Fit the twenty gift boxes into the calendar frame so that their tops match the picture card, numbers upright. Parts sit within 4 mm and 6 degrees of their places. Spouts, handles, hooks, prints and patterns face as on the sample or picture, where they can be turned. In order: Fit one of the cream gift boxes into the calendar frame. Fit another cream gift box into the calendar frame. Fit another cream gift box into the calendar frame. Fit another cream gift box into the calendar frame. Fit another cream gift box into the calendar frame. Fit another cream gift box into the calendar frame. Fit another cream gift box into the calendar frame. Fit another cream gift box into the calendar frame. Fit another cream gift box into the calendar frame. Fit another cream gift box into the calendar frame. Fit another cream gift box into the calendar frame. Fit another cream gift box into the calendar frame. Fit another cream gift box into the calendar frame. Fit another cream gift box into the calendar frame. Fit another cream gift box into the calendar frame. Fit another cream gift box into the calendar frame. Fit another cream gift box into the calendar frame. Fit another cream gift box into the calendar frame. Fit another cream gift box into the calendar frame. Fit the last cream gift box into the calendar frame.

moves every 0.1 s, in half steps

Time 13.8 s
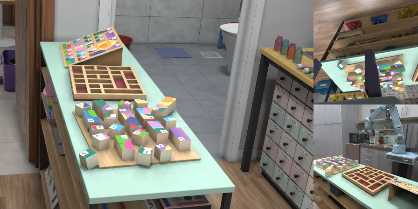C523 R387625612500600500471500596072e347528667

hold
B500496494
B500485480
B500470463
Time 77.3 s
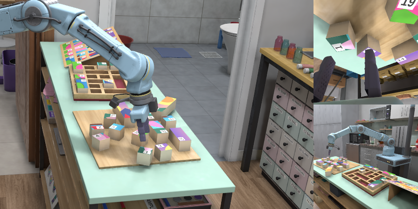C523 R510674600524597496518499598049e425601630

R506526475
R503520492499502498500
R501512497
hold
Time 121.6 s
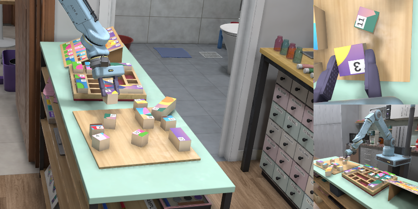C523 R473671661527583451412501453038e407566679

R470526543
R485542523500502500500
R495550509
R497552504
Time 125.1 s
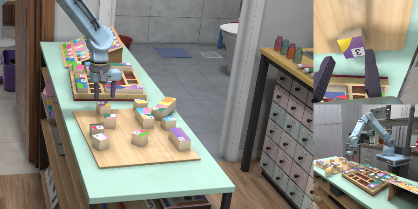C523 R467677668502600497411501454048e411569650

R495500504529500515500
R497502504524500513500
R498504501515500508500
R498506501506500504500
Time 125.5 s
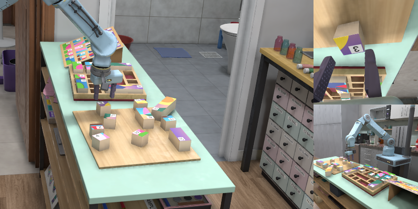C523 R467678669494599512412500453048e412573639

R500506500503502501500
hold
R500502500500500500500
hold
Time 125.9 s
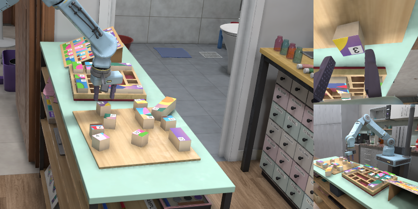C523 R467678669494599512411501454048e413574638

hold
hold
R502508499
R504516498
R503524496
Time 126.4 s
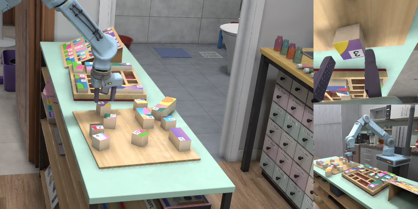C523 R467681668494599512411501454048e414575638

R501526497
R503524501
R504518503500500500492
R504512503
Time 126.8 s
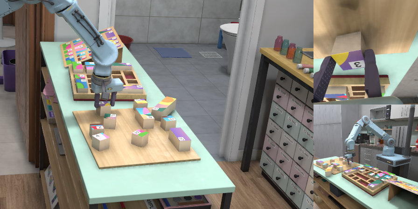C523 R468685668494599512411500454044e416578638

R504506503500500500487
hold
hold
hold
R498500501500500500494
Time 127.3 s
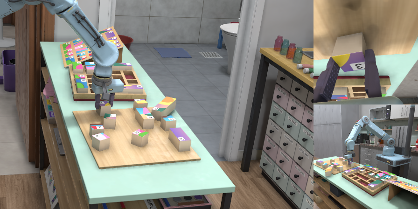C523 R468686669494599512411500454039e416579639

hold
R500498500
R500492500
R500480500
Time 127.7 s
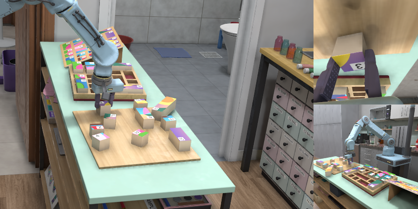C523 R468685669494599512411500454038e416579639

R500458500
R501440502
R503440512500508500500
R510452526500518500500
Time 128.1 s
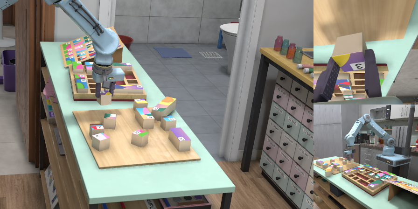C523 R468674670495599513410501456038e412573640

R522472558500534500500
R529490586500550500500
R536500607500564500500
R541500616500572500500
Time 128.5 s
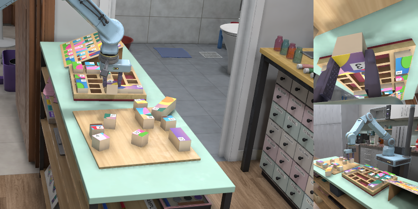C523 R474671687499599514401500490038e414572653

R543500621500576500500
R542500618500576500500
R541500616500578500500
R539500612497576499500
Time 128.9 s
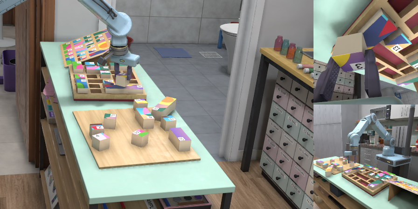C523 R483671713506599513411499546038e417577676

R539500608499576498500
R536500607500576500500
R535500603500574500500
R531502596500568500500
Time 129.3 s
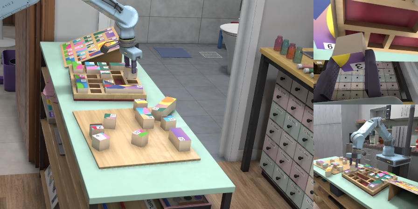C523 R491671737512599507450500587038e418588699

R522510572499554498500
R515520548499538498500
R508530525502520499500
R503536507
